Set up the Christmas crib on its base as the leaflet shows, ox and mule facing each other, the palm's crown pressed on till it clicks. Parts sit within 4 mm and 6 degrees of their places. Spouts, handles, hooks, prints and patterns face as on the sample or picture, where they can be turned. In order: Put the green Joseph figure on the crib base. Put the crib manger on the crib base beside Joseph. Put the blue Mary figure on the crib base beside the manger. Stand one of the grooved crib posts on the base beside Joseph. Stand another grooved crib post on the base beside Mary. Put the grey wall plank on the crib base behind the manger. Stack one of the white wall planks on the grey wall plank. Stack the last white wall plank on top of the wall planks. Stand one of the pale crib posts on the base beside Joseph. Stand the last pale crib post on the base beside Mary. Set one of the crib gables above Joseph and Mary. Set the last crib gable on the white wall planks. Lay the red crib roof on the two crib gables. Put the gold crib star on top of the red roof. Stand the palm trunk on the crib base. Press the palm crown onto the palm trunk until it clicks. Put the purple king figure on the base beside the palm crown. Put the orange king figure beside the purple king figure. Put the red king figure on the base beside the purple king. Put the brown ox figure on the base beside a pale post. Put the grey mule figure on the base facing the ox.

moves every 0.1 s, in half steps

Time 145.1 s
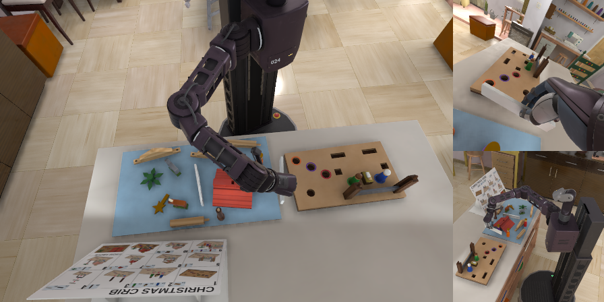C562 R536687323503597525599500488003t513532604i520547605m505547605r492533550l482533545e464636358

R571466499500538500500r500500498l500501498
R570474498500540500500
R570476498502540499500
R571476499500538500500r499501499l500501499
R571476499500538500500
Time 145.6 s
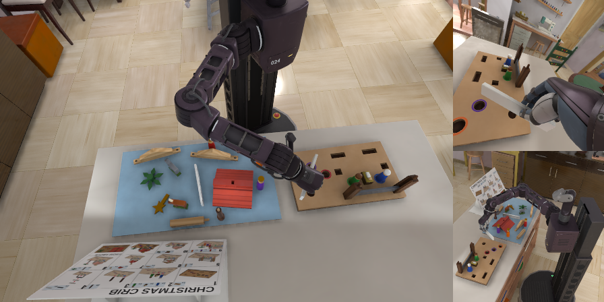C562 R554680322511597523589501455003t513532604i520547605m505547605r492534548l482534543e472629355

R571476499499540498500
R571476499499540498500
R571476499500540500500r500501499l500501500
R572476501500540500500e566456493
R571474499500540500500e572456496
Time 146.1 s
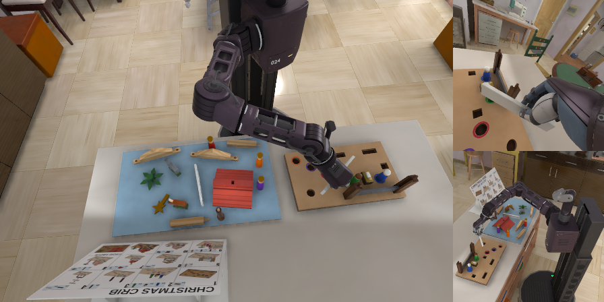C562 R573674322518597517568501427003t513532604i520547605m505547605r491535547l482535543e487619353

R571474499499540498500
R571476499500540500500
R571476499500540500500
R571476499500538500500
R571478499499538498500
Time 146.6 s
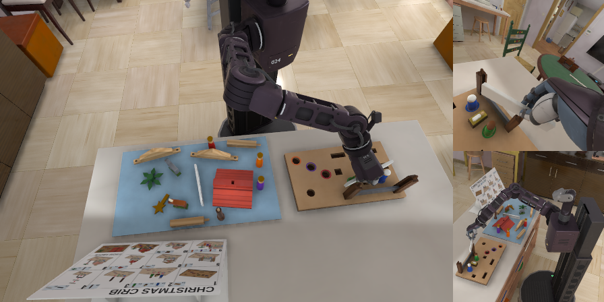C562 R592668321522597510539501408003t513532604i520547605m505547605r491535547l482535543e507612354

R570484500499538498500e590488520
R564492500500536500500
R550506501498528501500
R531526503498516501500
R513530503499506498500
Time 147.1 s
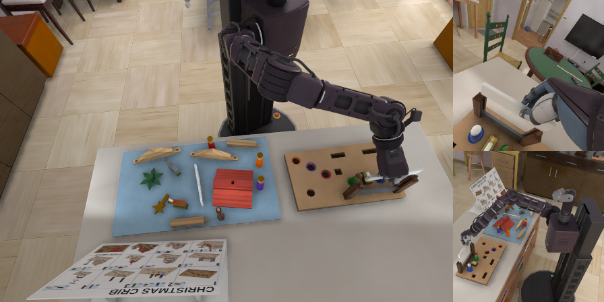C562 R606667320524597504514500401003t513532604i520547605m505547605r491535547l482535543e527612359

R504516502499502498500
hold
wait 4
R500500503
hold
hold
